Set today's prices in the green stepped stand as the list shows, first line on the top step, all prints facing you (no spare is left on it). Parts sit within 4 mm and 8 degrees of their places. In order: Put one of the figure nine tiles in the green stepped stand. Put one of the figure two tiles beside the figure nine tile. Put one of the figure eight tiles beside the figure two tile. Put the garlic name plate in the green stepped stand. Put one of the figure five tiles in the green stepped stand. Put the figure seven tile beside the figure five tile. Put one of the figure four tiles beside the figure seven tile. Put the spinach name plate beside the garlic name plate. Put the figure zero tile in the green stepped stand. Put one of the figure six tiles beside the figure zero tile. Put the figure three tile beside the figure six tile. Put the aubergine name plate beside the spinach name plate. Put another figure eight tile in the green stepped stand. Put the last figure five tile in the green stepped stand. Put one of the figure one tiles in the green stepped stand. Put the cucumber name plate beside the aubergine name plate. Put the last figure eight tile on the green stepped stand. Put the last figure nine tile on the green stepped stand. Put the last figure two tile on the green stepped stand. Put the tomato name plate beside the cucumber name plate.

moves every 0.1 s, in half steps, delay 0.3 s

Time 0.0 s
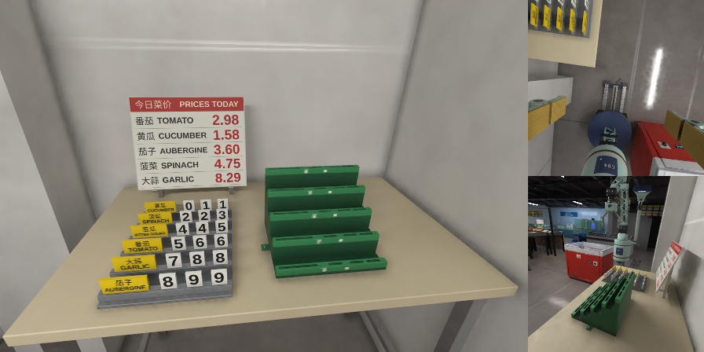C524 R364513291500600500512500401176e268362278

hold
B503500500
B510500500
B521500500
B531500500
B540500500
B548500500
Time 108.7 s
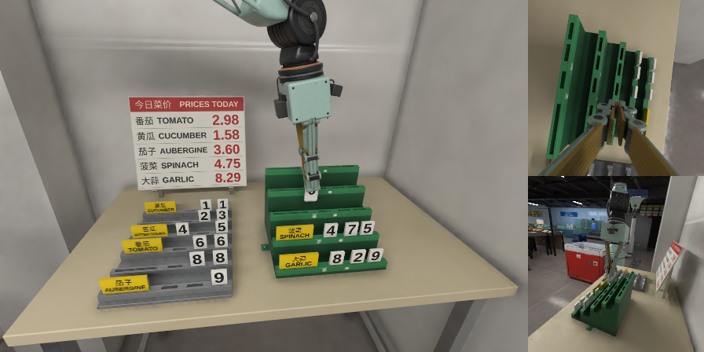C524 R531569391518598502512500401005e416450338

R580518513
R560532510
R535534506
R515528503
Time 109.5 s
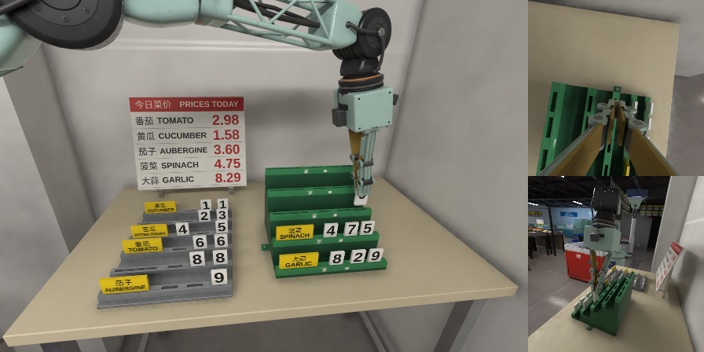C524 R561574395519598502512500401005e438484343

R500502500
R500506500
R499510503497500499500
R499512503
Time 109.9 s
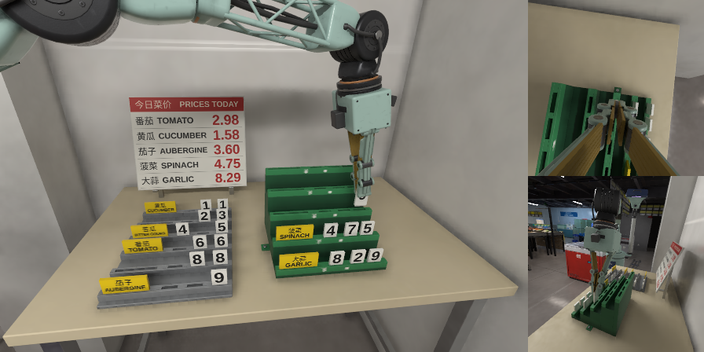C524 R561575395521598502512500401005e437483343

R500512500
R501510497
R500512500
R500510500
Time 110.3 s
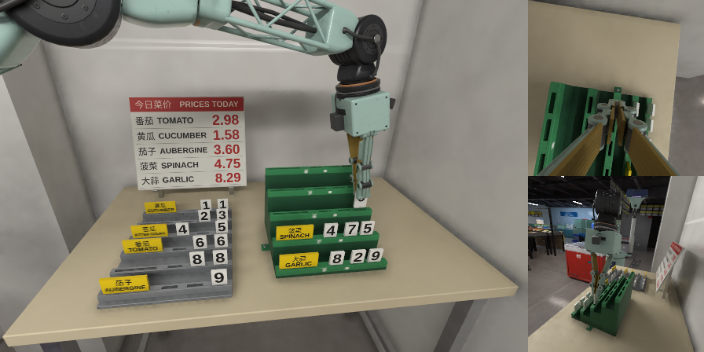C524 R561576396521598501512499401005e437484344

R500510500
R500510500
R500510500
R500508500
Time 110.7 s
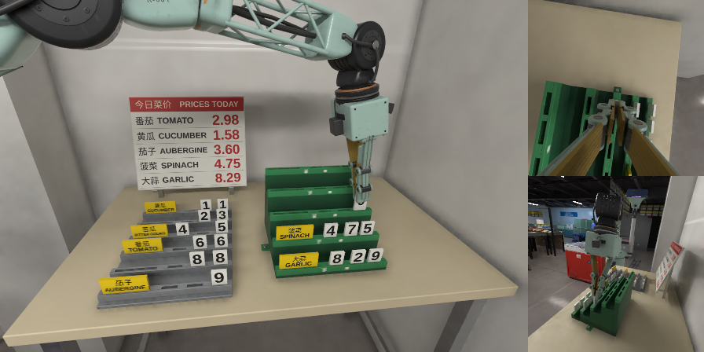C524 R561579395521598501512499401005e438485344

R500504500500500500516
hold
hold
hold
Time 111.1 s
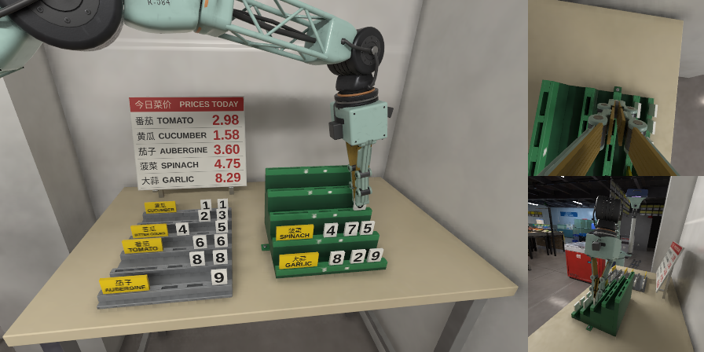C524 R561581395521598501512499401005e438485344

hold
hold
R497480499
R490462499
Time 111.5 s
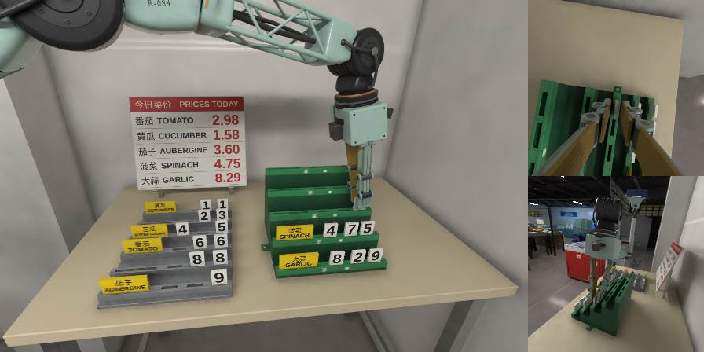C524 R561581395521598501512499401022e438485344

R462456494501500502500
R433470491
R410484486499500503500
R397502484
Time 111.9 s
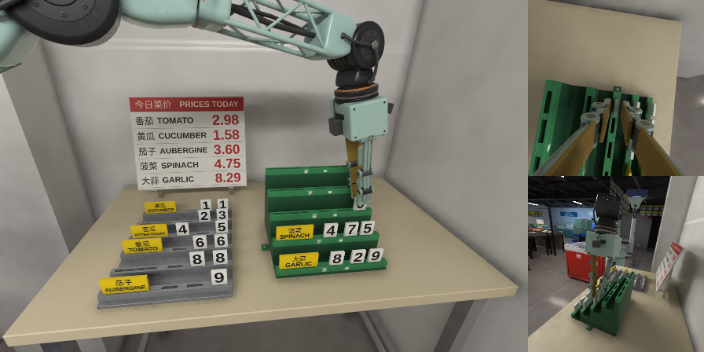C524 R560577395521598501512499401022e437482344

R395516483499500507500
R396516485
R397516484499500510500
R395516483
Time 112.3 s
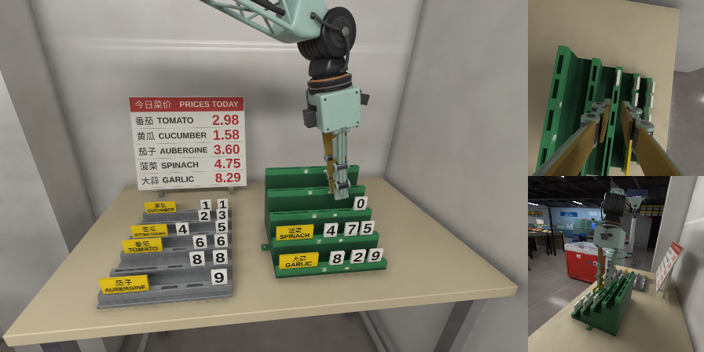C524 R542574392521598502512499401022e423460340

R395518483499500510500
R395516483499500510500
R396518485499500510500
R396518485499500510500
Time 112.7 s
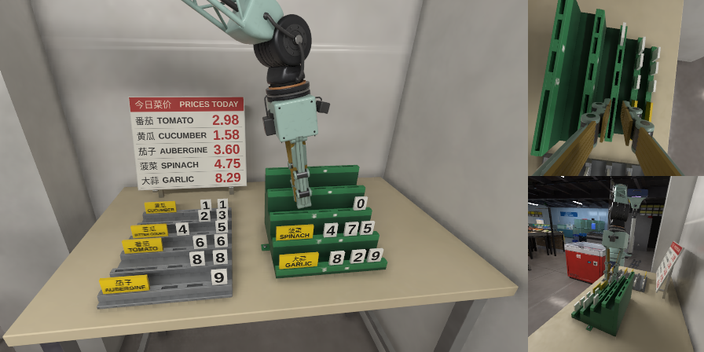C524 R519578389518598502512500401022e410443337

R397518484
R399520483498500508500
R407534485499500510500
R420550487
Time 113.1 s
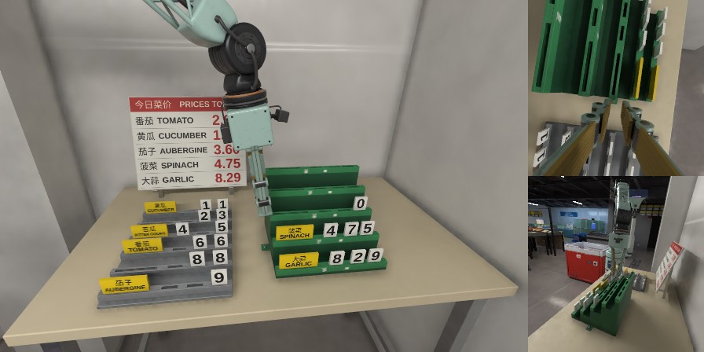C524 R496582385515599502512500401022e398432335

R448562492
R473560497
R493550499498500505500
R498534501
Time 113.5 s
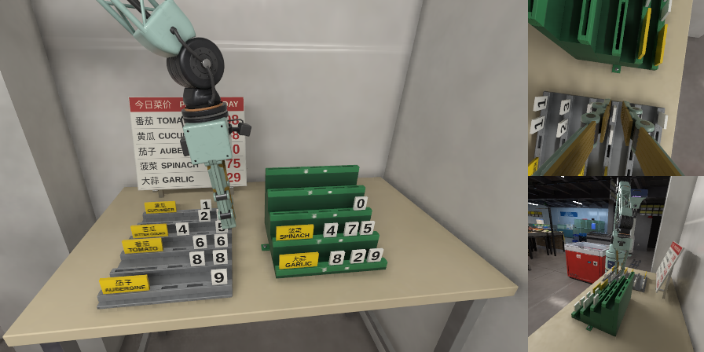C524 R475590381513599502512500401022e390426334

R500516500
hold
hold
hold
